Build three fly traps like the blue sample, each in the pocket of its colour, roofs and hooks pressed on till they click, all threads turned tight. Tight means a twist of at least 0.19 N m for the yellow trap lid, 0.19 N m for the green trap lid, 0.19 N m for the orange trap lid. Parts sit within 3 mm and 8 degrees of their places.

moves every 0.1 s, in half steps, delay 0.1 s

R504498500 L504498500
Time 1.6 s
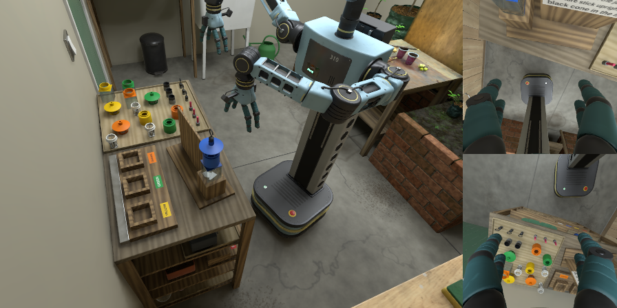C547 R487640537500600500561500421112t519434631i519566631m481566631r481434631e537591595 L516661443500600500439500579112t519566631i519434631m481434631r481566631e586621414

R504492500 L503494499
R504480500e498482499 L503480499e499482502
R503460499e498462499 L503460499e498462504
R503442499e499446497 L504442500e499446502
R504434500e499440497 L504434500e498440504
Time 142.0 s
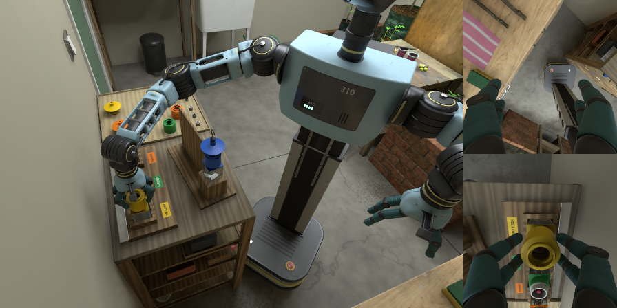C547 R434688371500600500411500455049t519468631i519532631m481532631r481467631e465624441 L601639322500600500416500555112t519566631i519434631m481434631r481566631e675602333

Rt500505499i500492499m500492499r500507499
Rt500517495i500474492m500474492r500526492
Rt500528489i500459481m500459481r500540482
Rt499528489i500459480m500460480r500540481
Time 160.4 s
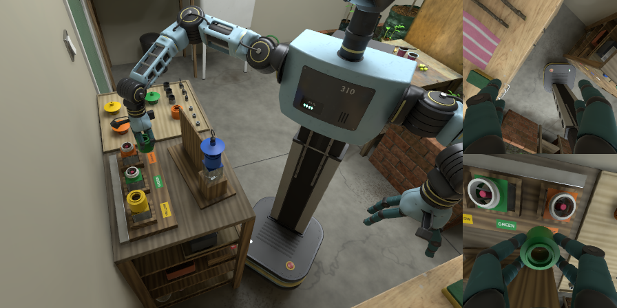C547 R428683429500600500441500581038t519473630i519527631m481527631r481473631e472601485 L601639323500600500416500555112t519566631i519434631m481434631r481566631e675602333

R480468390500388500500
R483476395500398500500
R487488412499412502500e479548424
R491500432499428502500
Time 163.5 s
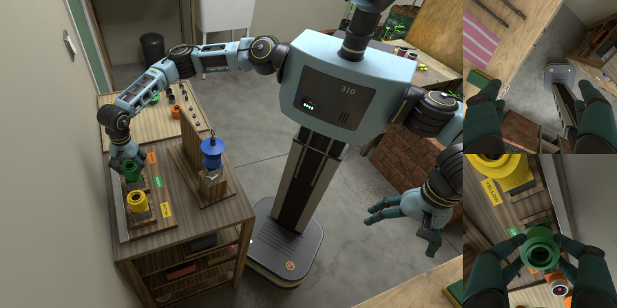C547 R422687401500600500400500498038t519473630i519527631m481527631r481473631e465620464 L601639323500600500416500555112t519566631i519434631m481434631r481566631e675602333

Ri502482495m502482495r502518495
Ri502482495m502482495r502518495
Ri502483495m502482495r502518495
Ri502483495m502482495r502518495
R502498501500502500500i502482495m502482495r502518495
R501500503500536500500i502482495m502482495r502518495
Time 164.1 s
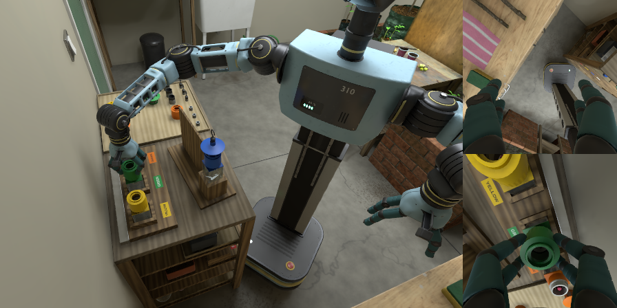C547 R422687401500600500400500498038t519473630i519527631m481527631r481473631e465620464 L601639323500600500416500555112t519566631i519434631m481434631r481566631e675602333

R501500503500582500500i502483495m502482495r502518495
R502500501500620500500i502483495m502482495r502518495
R502500501500640500500i502483495m502482495r502518495
R504500502499646502500i502483495m502482495r502518495
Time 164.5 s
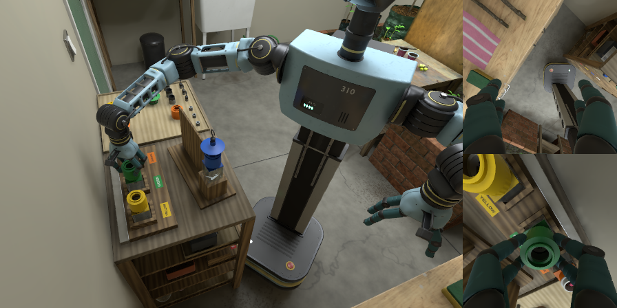C547 R422687401500600500405500530038t519473630i519527631m481527631r481473631e465620463 L601639322500600500416500555112t519566631i519434631m481434631r481566631e675602333

R504502502499650502500i502483495m502482495r502518495
R504500502499652502500i502483495m502482495r502517495
R502500501498652499500i502483495m502482495r502517495
R502502501498652499500i502483495m502482494r502518495
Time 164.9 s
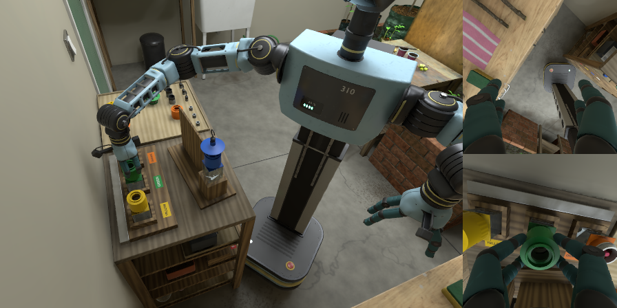C547 R422687401500600500455500589038t519473630i519527631m481527631r481473631e465621464 L601639323500600500416500555112t519566631i519434631m481434631r481566631e675602333

R502502501500652500500i502482495m502482494r502518495
R502502501500652500500i502482495m502482494r502518495
R502500501500652500500i502482495m502482495r502518495
R502500501500652500500i502482495m502482495r502518495
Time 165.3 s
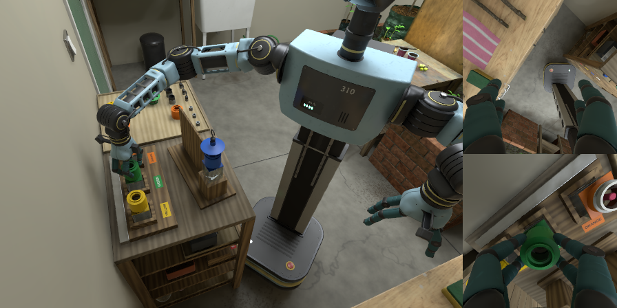C547 R422687401500600500535500594038t519473630i519527631m481527630r481473631e465622464 L601639323500600500416500555112t519566631i519434631m481434631r481566631e675602333

R502500501500650500500i502482495m502481495r502519495
R502500501500650500500i502482495m502481495r502519495
R504500502500652500500i502482495m502481495r502519495
R504500502500652500500i502482495m502481495r502519495
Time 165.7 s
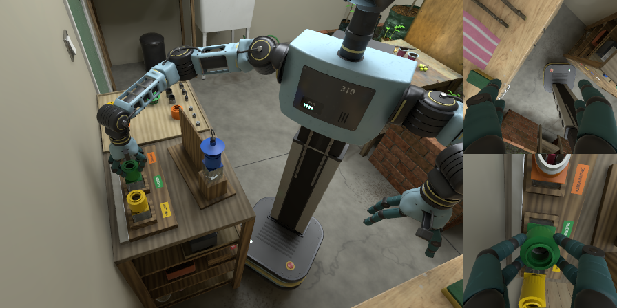C547 R422687401500600500592500539038t519473630i519527631m481527630r481473631e465622464 L601639323500600500416500555112t519566631i519434631m481434631r481566631e675602333

R502500501498652499500i502482495m502482495r502518495
R502502501498652499500i502482495m502482495r502518495
R502502501498652499500i502483495m502482495r502518495
R502500501501652498500i502483495m502482495r502518495
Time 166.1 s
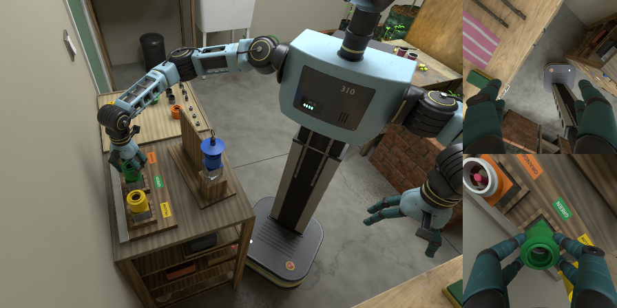C547 R422688401500600500592500460038t519473630i519527631m481527630r481473631e466623464 L601639323500600500416500555112t519566631i519434631m481434631r481566631e675602333

R502500501501650498500t499509498i502485496m502485496r502516496
R502500501500634500500t500504500i501494499m501494499r501507499
R502500501498612499500t500499500i500501500m500501500r500499500
R502500501498576499500t500497500i500503500m500503500r500497500
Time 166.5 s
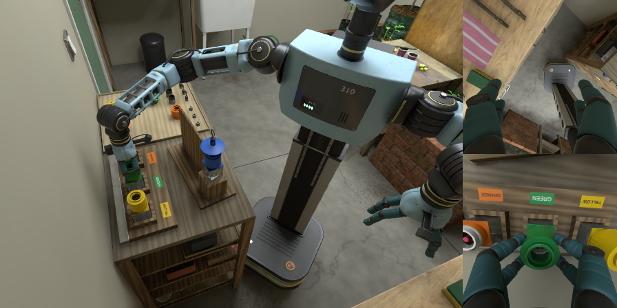C547 R422688401500600500535500406038t519473631i519527631m481528631r481473631e466624463 L601639322500600500416500555112t519566631i519434631m481434631r481566631e675602333

R502502501498544499500t500495500i500505500m500505500r500496500
hold
Rt500498500m500502500r500497500
Ri500501500
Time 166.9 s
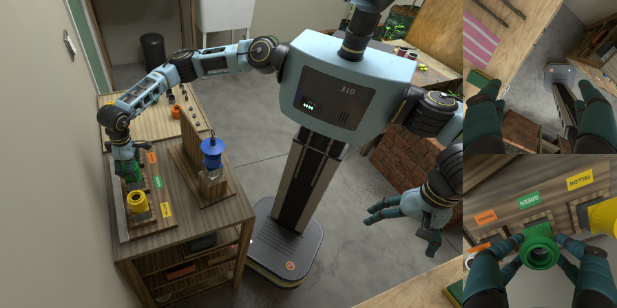C547 R422688401500600500502500400047t519468631i519531631m481532631r481469631e466624463 L601639323500600500416500555112t519566631i519434631m481434631r481566631e675602333

hold
R504498502500496500500t500499500i500501500m500501500
R504498502500462500500
R503496503500418500500
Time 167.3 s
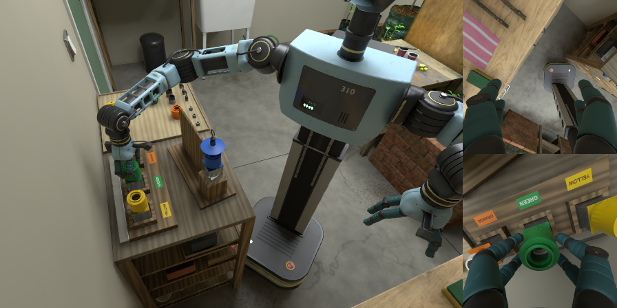C547 R422688401500600500503500400049t519467631i519532631m481532631r481467631e466624464 L601639323500600500416500555112t519566631i519434631m481434631r481566631e675602333

R501496503500380500500
R501498503500358500500
R501498503499350502500
R502498501499348502500
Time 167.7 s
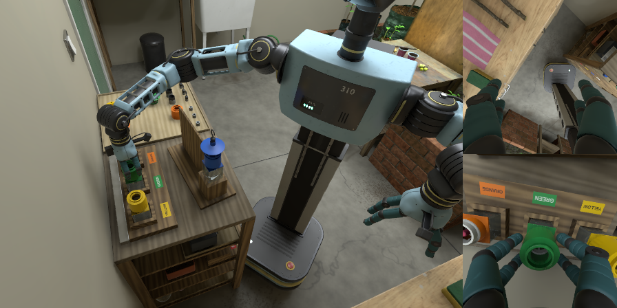C547 R422688401501600500560499420050t519467631i519533631m481533631r481467631e466624464 L601639322500600500416500555112t519566631i519434631m481434631r481566631e675602333

R502498501499346502500
R502498501502346501500
R501498503502346501500
R504498502500346500500
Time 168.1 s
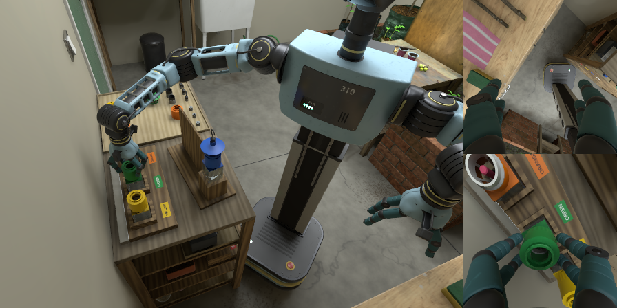C547 R422688401500600500600500490050t519467631i519533631m481533631r481467631e466623464 L601639323500600500416500555112t519566631i519434631m481434631r481566631e675602333

R504498502500346500500
R504498502499346502500
R501498503499348502500
R501498503499348502500
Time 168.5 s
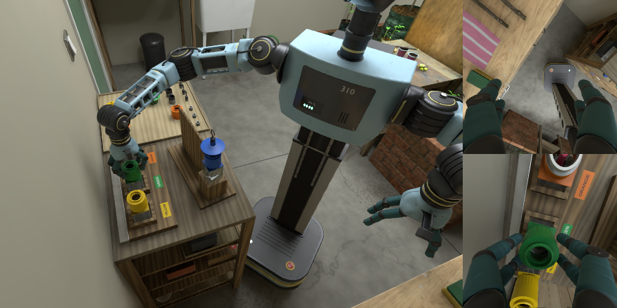C547 R422688401500600500574500567050t519467631i519533631m481533631r481467631e466622464 L601639322500600500416500555112t519566631i519434631m481434631r481566631e675602333

R502500501500346500500
R502500501500346500500
R502500501500346500500
R502498501500346500500
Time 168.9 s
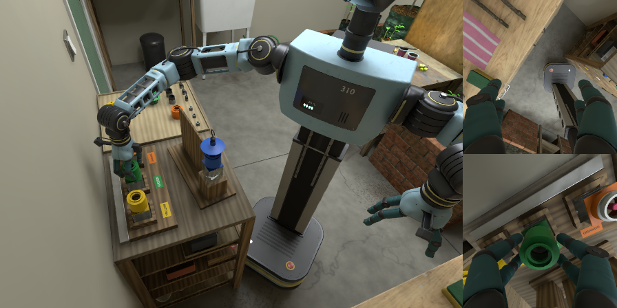C547 R422688401500600500501500600050t519467631i519533631m481533631r481467631e465622464 L601639322500600500416500555112t519566631i519434631m481434631r481566631e675602333

R502498501500346500500
R502498501500346500500
R502498501500346500500
R502498501500346500500
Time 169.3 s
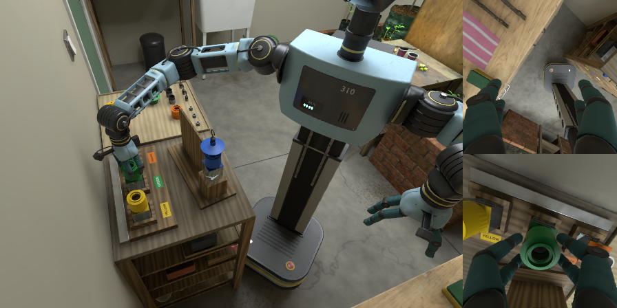C547 R422688401500600500427500568050t519467631i519533631m481533631r481467631e465621464 L601639323500600500416500555112t519566631i519434631m481434631r481566631e675602333

R502498501500346500500
R501498503500348500500
R501498503500364500500
R501498503500388500500t500503500i500497500m500497500r500504500
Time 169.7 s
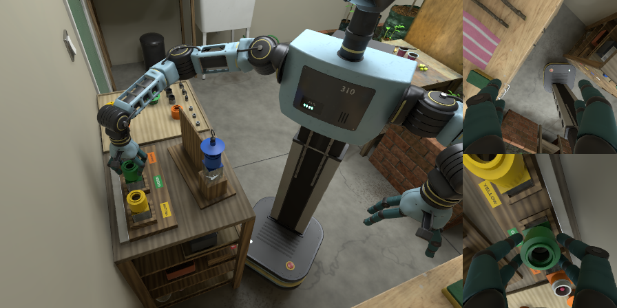C547 R422688401500600500400500493050t519467631i519533631m481533631r481467631e465621464 L601639322500600500416500555112t519566631i519434631m481434631r481566631e675602333

R502498501500420500500t500505500i500495500m500495500r500505500
R502498501500452500500r500505500
R502500501500476500500t500504500i500496500m500496500r500504500
Rt500509498i500486497m500486497r500515496
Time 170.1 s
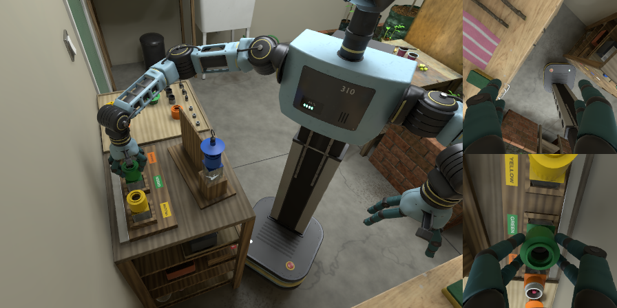C547 R422688401500600500412500452043t519471631i519530631m481529631r481470631e465621464 L601639322500600500416500555112t519566631i519434631m481434631r481566631e675602333

R504498502500496500500t500521493i500468488m500468488r500533487
Rt500528489i500458479m500458479r500543478
Rt499524491i500463483m500463483r500537483
Rt499519494i500468487m500468487r500532487
Rt499516495i500472490m500473490r500527490
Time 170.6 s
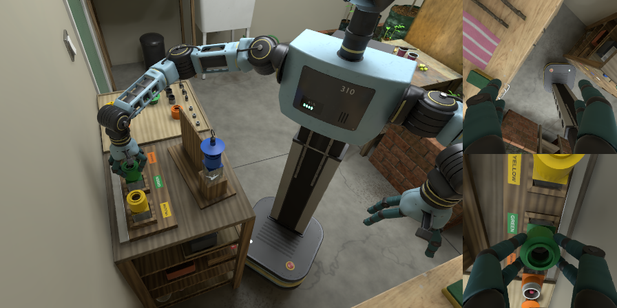C547 R422688401500600500414500449037t519474630i519527630m481527630r481474630e465621464 L601639323500600500416500555112t519566631i519434631m481434631r481566631e675602333

Rt499514496i500475491m500475491r500525491
Rt499513497i500477493m500477493r500523493
Rt499512497i500478493m500478493r500522493
Rr500521493
Ri500479494m500479494
Rt499512497
hold
Rm500480494
Rr500520494
R504498502500516500500
R504498502498560499500
R502498501498604499500
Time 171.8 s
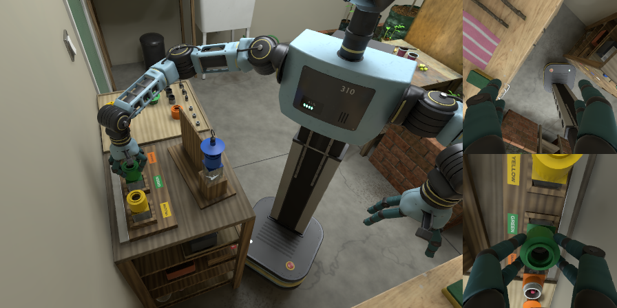C547 R422688401500600500412500453038t519473630i519527630m481527630r481473631e465621464 L601639323500600500416500555112t519566631i519434631m481434631r481566631e675602333

R502500501498634499500
R502500501500648500500
R504500502500652500500
R504500502500654500500
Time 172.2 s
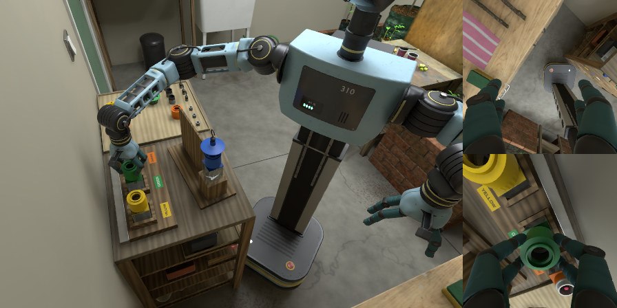C547 R422688401500600500402500520038t519473630i519527630m481527630r481473631e465621464 L601639323500600500416500555112t519566631i519434631m481434631r481566631e675602333

R504498502500654500500
R504498502500654500500
R502500501500654500500
R502500501500656500500
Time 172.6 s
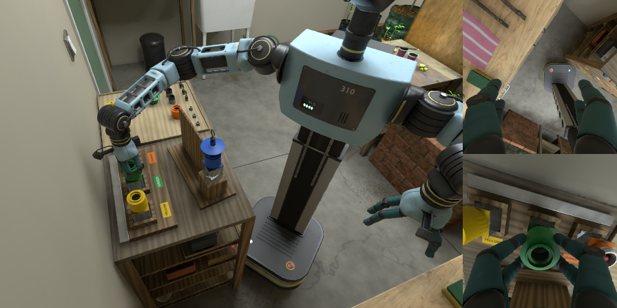C547 R422688401500600500449500586038t519473630i519527630m481527630r481473631e465622464 L601639322500600500416500555112t519566631i519434631m481434631r481566631e675602333

R502500501500656500500
R502500501500656500500e499496497
R504500502500654500500
R504498502500654500500
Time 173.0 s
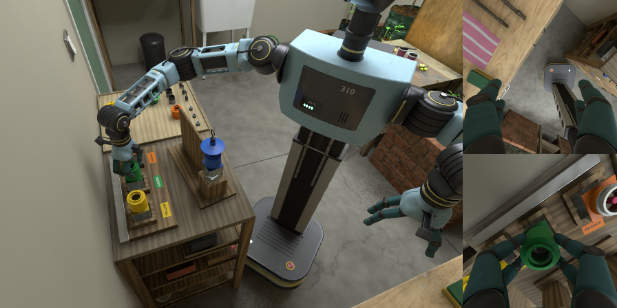C547 R422688401500600500530500596038t519473630i519527630m481527630r481473631e465622464 L601639323500600500416500555112t519566631i519434631m481434631r481566631e675602333

R504500502500654500500
R502500501500656500500
R502500501500656500500
R502500501500656500500
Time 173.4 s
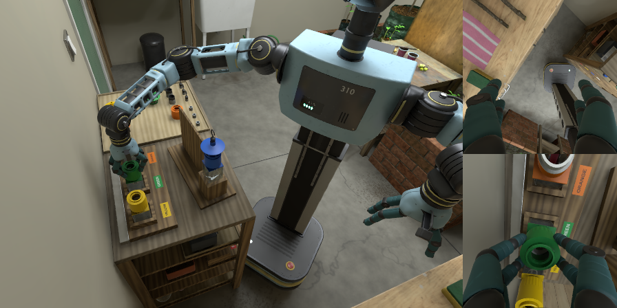C547 R422688401500600500591500542038t519473630i519527630m481527630r481473631e465622464 L601639323500600500416500555112t519566631i519434631m481434631r481566631e675602333

R504500502500654500500
R504500502500654500500
R504500502500654500500
R502500501498656499500
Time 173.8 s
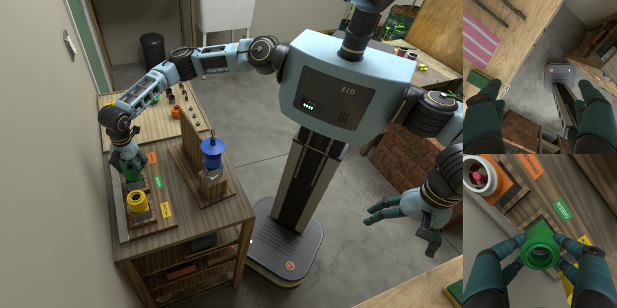C547 R422688401500600500592500461038t519473630i519527630m481527630r481473631e466622464 L601639323500600500416500555112t519566631i519434631m481434631r481566631e675602333

R502500501498656499500
R502500501498648499500t500507499i500487497m500487497r500513497
R502500501501626498500t500501500i500498500m500498500r500502500
R502498501500596500500t500498500i500502500m500502500r500498500
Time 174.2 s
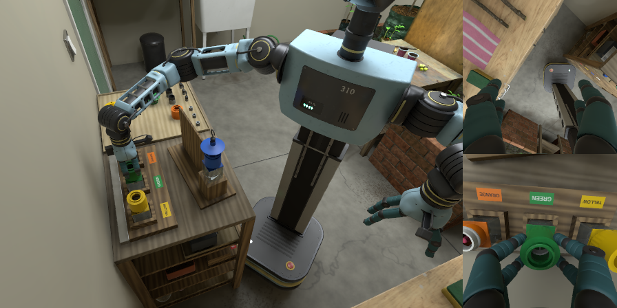C547 R422688401500600500535500406039t519473630i519528631m481527631r481473631e466623464 L601639323500600500416500555112t519566631i519434631m481434631r481566631e675602333

R504500502500560500500t500497500i500504500m500504500r500497500
Rt500496500i500504500m500504500r500496500
hold
R501498503
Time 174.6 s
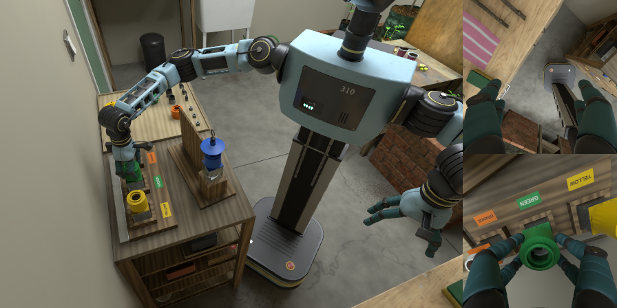C547 R422689401500600500502500400046t519469631i519531631m481531631r481469631e466624464 L601639322500600500416500555112t519566631i519434631m481434631r481566631e675602333

hold
hold
Rm500501500r500499500
Rt500499500i500501500
hold
Rr500499500
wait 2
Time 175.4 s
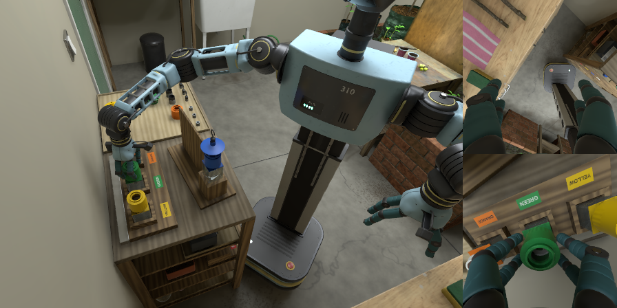C547 R422689401500600500501500400050t519467630i519533631m481533631r481467631e466624464 L601639322500600500416500555112t519566631i519434631m481434631r481566631e675602333

R500498500500456500500
R500498500500412500500
R500498500500376500500
R502498501500362500500
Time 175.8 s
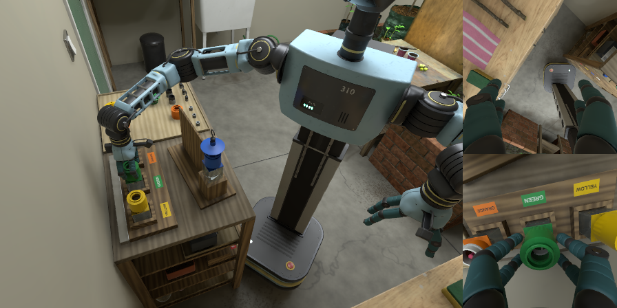C547 R422688401500600500527500404050t519467630i519533631m481533631r481467631e466624464 L601639322500600500416500555112t519566631i519434631m481434631r481566631e675602333

R502498501500358500500
R502498501500356500500
R502498501500354500500
R502498501500354500500
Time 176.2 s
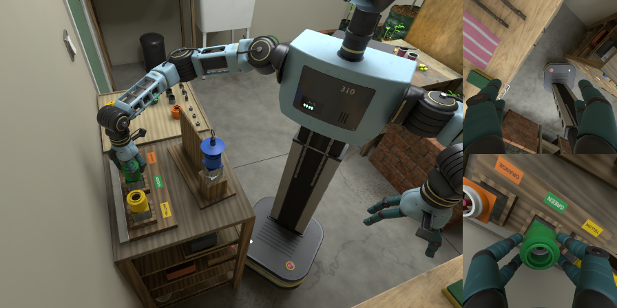C547 R422688401500600500586500449050t519467630i519533631m481533631r481467631e466623463 L601639323500600500416500555112t519566631i519434631m481434631r481566631e675602333

R502498501499354502500
R501498503499354502500
R501498503499354502500
R501498503500354500500
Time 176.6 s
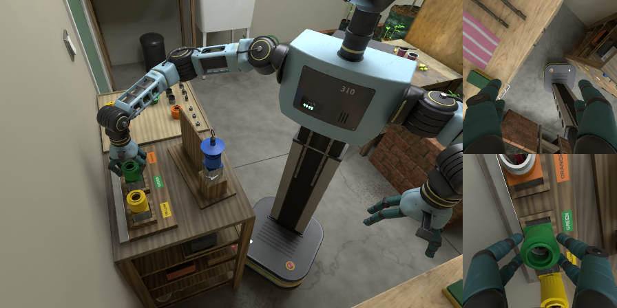C547 R422688401500600500597500525050t519467630i519533631m481533631r481467631e465622463 L601639322500600500416500555112t519566631i519434631m481434631r481566631e675602333

R502498501500354500500
R502500501500354500500
R502500501499354502500
R502498501499354502500
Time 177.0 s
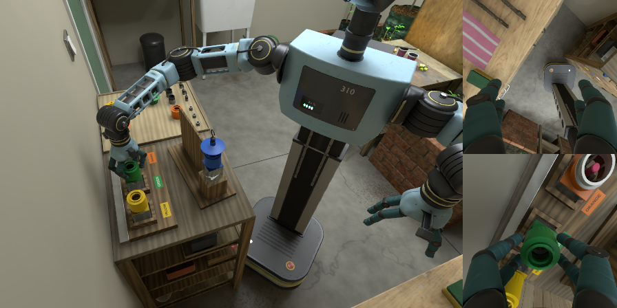C547 R422688401501600500550500586050t519467630i519533631m481533631r481467631e465622463 L601639322500600500416500555112t519566631i519434631m481434631r481566631e675602333

R504498502499354502500
R504498502500354500500
R502498501500354500500
R502498501500354500500
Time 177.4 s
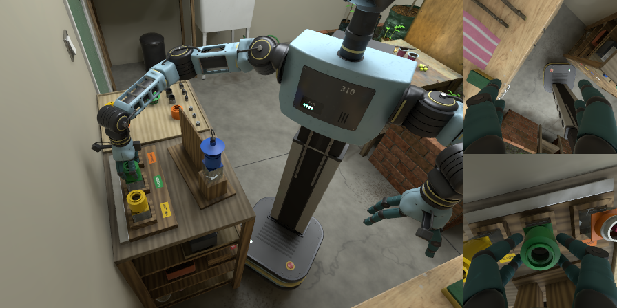C547 R422688401500600500474500597050t519467630i519533631m481533631r481467631e465621464 L601639323500600500416500555112t519566631i519434631m481434631r481566631e675602333

R502498501500354500500
R501498503500354500500
R501498503500354500500
R501498503500356500500
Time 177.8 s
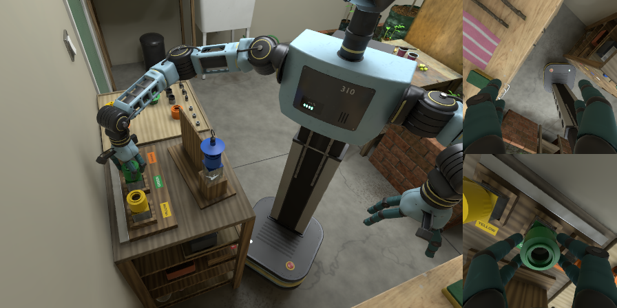C547 R422688401500600500413500550050t519467630i519533631m481533631r481467631e465621463 L601639322500600500416500555112t519566631i519434631m481434631r481566631e675602333

R502500501500372500500
R502500501500394500500t500504500i500495500m500495500r500505500
R502500501500428500500
R502498501500458500500t500505500r500505500
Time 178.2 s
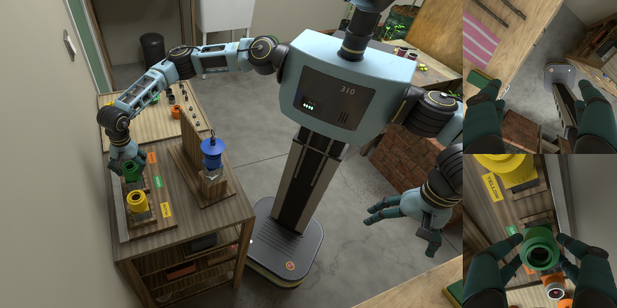C547 R422688401500600500401500485046t519469631i519531631m481531631r481469631e465621463 L601639322500600500416500555112t519566631i519434631m481434631r481566631e675602333

R502498501500480500500t499500500i500499500m500499500r500501500
Rt500511498i500481495m500481495r500519495
Rt500523492i500464485m500464485r500537485
Rt500531487i500456476m500455476r500546475
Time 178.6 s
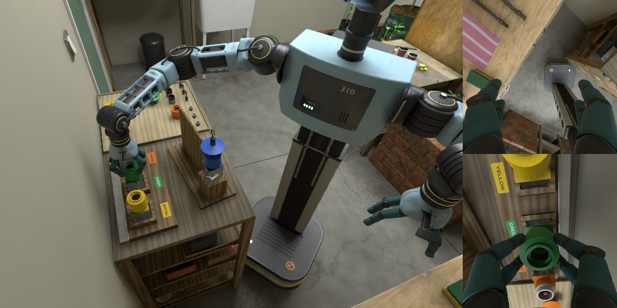C547 R422689401500600500404500472039t519472630i519527630m481527630r481472631e465621463 L601639323500600500416500555112t519566631i519434631m481434631r481566631e675602333

Rt499526490i500461481m500461481r500541480
Rt499521493i500465485m500465485r500536484
Rt499518494i500469487m500469487r500532487
Rt499516495i500472489m500472489r500529489
R504498502499522502500t499514496i500475491m500475491r500526491
R504498502499564502500
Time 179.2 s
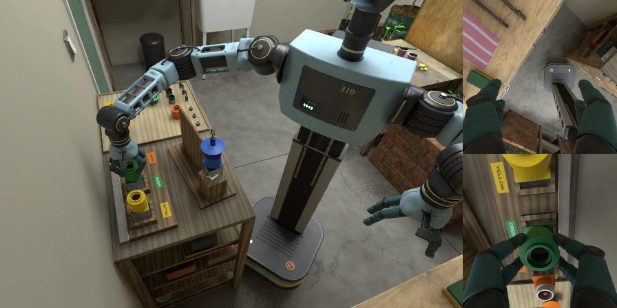C547 R422689401500600500404500472037t519474630i519526630m481527630r481473631e465621463 L601639323500600500416500555112t519566631i519434631m481434631r481566631e675602333

R502500501498604499500
R502500501498630499500
R502500501498640499500
R502500501500644500500
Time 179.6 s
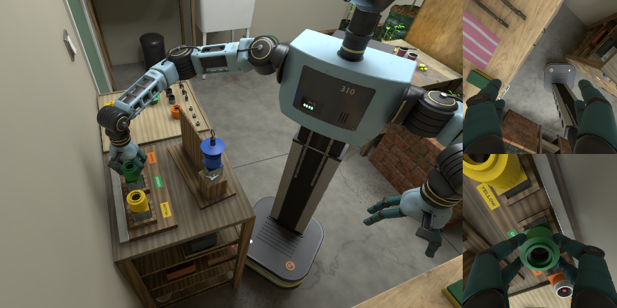C547 R422689401500600500401500516037t519473630i519526630m481527630r481473631e465621463 L601639323500600500416500555112t519566631i519434631m481434631r481566631e675602333

R502500501500644500500
R502500501500646500500
R502500501500646500500
R502498501500646500500
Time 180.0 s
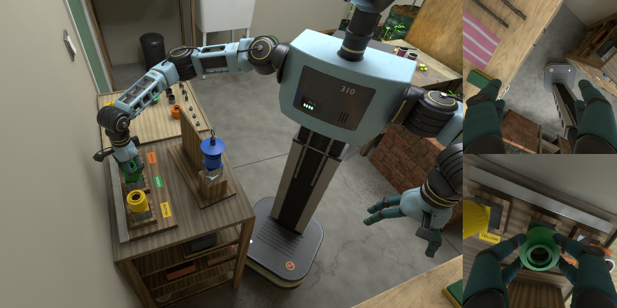C547 R422689401500600500440500580037t519473630i519526630m481527630r481473631e465622463 L601639323500600500416500555112t519566631i519434631m481434631r481566631e675602333

R502498501500646500500
R502500501499646502500
R502500501499646502500
R502500501499646502500
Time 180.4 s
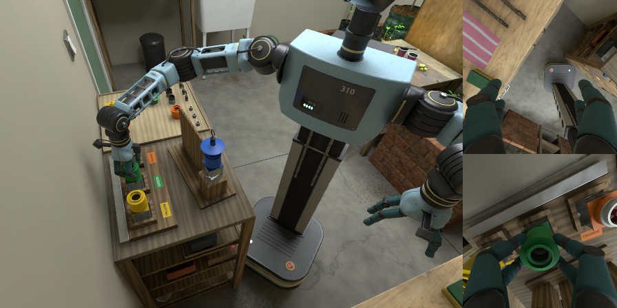C547 R422689401500600500515500599037t519473630i519526630m481527630r481473631e465622463 L601639323500600500416500555112t519566631i519434631m481434631r481566631e675602333

R502500501500646500500
R502500501500646500500
R502500501500646500500
R502500501500644500500
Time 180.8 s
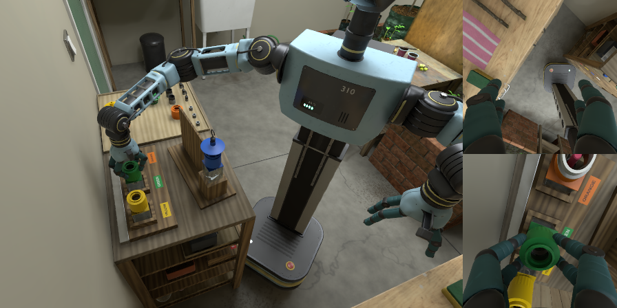C547 R422689401500600500581500559037t519473630i519526630m481527630r481473631e466623463 L601639323500600500416500555112t519566631i519434631m481434631r481566631e675602333

R502498501500630500500
R502500501500604500500
R501500503500582500500
R501498503499566502500
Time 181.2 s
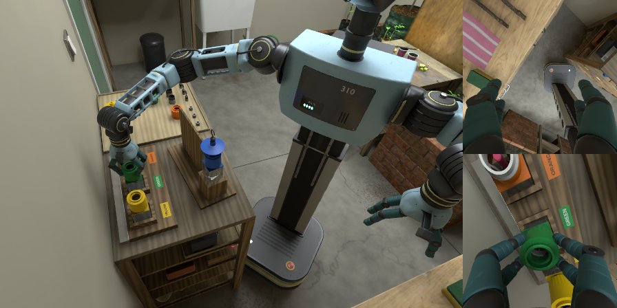C547 R422689401500600500600500492037t519473630i519526630m481527630r481473631e466624463 L601639322500600500416500555112t519566631i519434631m481434631r481566631e675602333

R501498503500558500500
R502498501500556500500
R502498501500556500500
R502500501500556500500
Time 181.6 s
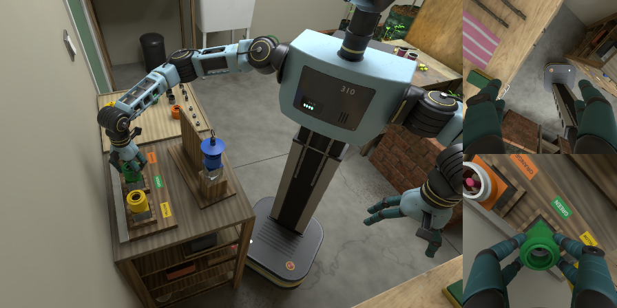C547 R422689401500600500591500459037t519473630i519526630m481527630r481473631e466624463 L601639322500600500416500555112t519566631i519434631m481434631r481566631e675602333

R502500501500554500500
R502498501500554500500e500496500
R502498501500556500500
R502498501500556500500t500515496i500474491m500474491r500527490
